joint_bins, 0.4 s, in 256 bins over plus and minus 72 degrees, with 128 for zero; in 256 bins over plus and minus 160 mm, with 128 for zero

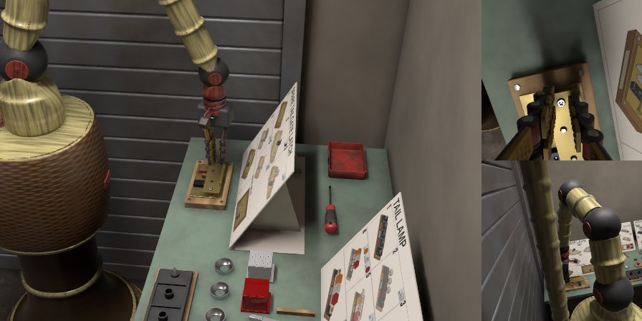R joints -10 18 40 99 0 23 -66, 511 85 65, 1 0 -100, 97 -24 1, 16. Torso joints 260. Base. Camera 646 -1299 1078, -4 80 -59, 100 5 0

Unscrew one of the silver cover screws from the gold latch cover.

128 128 128 128 128 128 213 32 128 128 128 128
